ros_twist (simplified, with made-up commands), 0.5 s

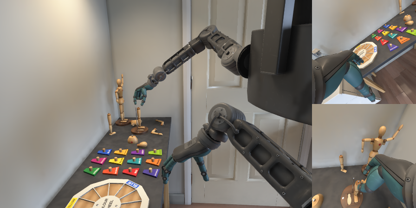R 383 -711 177, 31 22 -92, 59 -81 1, 22, tips 15 21 125, 15 73 125, 7 44 74, -10 40 66. L 389 0 136, 0 -2 -100, -90 43 -1, 96, tips 15 12 123, 21 -106 124, 4 -106 125, -13 -107 122. Camera 607 481 524, -26 -92 -28, -96 28 -5

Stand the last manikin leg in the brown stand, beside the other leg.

right_twist: {linear: {x: 0.091, y: 0.006, z: 0.077}, angular: {x: 0.00, y: 0.01, z: -0.73}}
right_gripper: {position: 0.022}
right_thumb: {thumb_x: 0.000, thumb_y: 0.000, thumb_z: 0.000}
right_index: {index_x: 0.000, index_y: 0.000, index_z: 0.000}
right_middle: {middle_x: 0.000, middle_y: 0.000, middle_z: 0.000}
right_ring: {ring_x: 0.000, ring_y: 0.000, ring_z: 0.000}
left_twist: {linear: {x: 0.000, y: 0.000, z: 0.000}, angular: {x: 0.00, y: 0.00, z: 0.00}}
left_gripper: {position: 0.096}
left_thumb: {thumb_x: 0.000, thumb_y: 0.000, thumb_z: 0.000}
left_index: {index_x: 0.000, index_y: 0.000, index_z: 0.000}
left_middle: {middle_x: 0.000, middle_y: 0.000, middle_z: 0.000}
left_ring: {ring_x: 0.000, ring_y: 0.000, ring_z: 0.000}
